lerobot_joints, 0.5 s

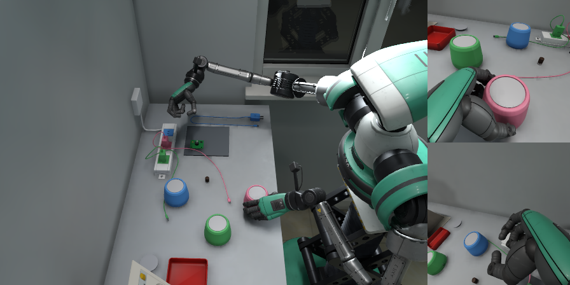R joints 55 49 -22 61 107 -78 6, 593 -328 1047, -15 83 -53, 99 14 -6, 10, tips 17 29 107, 18 65 107, 6 43 75, -10 40 66, -22 39 59. L joints 15 29 -58 134 -12 -74 100, 359 -52 888, 20 -62 -76, -95 -31 0, 77, tips 16 -5 125, 21 -97 125, 4 -97 125, -13 -90 122, -27 -91 109. Torso joints 271. Base. Camera 574 716 1962, -6 -70 -71, -100 9 -1
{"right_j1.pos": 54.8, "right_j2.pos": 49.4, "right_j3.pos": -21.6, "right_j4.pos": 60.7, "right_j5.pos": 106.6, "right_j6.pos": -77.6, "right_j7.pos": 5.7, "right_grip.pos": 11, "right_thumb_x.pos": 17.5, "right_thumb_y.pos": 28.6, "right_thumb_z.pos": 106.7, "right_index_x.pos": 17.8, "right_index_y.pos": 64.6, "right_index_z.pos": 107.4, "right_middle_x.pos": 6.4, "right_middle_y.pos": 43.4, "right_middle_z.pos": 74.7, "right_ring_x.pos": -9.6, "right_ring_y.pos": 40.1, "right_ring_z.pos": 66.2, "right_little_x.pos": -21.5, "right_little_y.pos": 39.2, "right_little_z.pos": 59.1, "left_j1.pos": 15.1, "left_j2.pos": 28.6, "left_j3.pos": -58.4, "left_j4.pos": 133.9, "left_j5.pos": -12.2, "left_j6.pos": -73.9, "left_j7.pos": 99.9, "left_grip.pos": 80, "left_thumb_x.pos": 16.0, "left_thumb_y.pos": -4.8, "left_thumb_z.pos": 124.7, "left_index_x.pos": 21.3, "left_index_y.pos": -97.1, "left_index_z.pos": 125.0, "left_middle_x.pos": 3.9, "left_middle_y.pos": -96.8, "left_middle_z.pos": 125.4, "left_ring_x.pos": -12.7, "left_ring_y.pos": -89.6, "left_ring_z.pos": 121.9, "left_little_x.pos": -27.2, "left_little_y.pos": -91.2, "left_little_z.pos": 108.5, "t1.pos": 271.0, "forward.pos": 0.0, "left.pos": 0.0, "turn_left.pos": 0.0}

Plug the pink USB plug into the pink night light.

{"right_j1.pos": 55.1, "right_j2.pos": 49.3, "right_j3.pos": -21.7, "right_j4.pos": 60.3, "right_j5.pos": 106.6, "right_j6.pos": -77.7, "right_j7.pos": 5.6, "right_grip.pos": 11, "right_thumb_x.pos": 17.5, "right_thumb_y.pos": 28.5, "right_thumb_z.pos": 106.7, "right_index_x.pos": 17.1, "right_index_y.pos": 64.9, "right_index_z.pos": 107.6, "right_middle_x.pos": 6.0, "right_middle_y.pos": 43.3, "right_middle_z.pos": 74.3, "right_ring_x.pos": -9.5, "right_ring_y.pos": 40.0, "right_ring_z.pos": 66.2, "right_little_x.pos": -21.2, "right_little_y.pos": 39.2, "right_little_z.pos": 59.1, "left_j1.pos": 12.8, "left_j2.pos": 25.5, "left_j3.pos": -59.9, "left_j4.pos": 132.0, "left_j5.pos": -19.3, "left_j6.pos": -77.0, "left_j7.pos": 103.5, "left_grip.pos": 65, "left_thumb_x.pos": 18.0, "left_thumb_y.pos": -55.8, "left_thumb_z.pos": 111.7, "left_index_x.pos": 20.6, "left_index_y.pos": -64.0, "left_index_z.pos": 124.0, "left_middle_x.pos": 4.7, "left_middle_y.pos": -78.9, "left_middle_z.pos": 124.3, "left_ring_x.pos": -12.5, "left_ring_y.pos": -84.7, "left_ring_z.pos": 121.9, "left_little_x.pos": -27.1, "left_little_y.pos": -91.9, "left_little_z.pos": 107.7, "t1.pos": 270.9, "forward.pos": 0.0, "left.pos": 0.0, "turn_left.pos": 0.0}
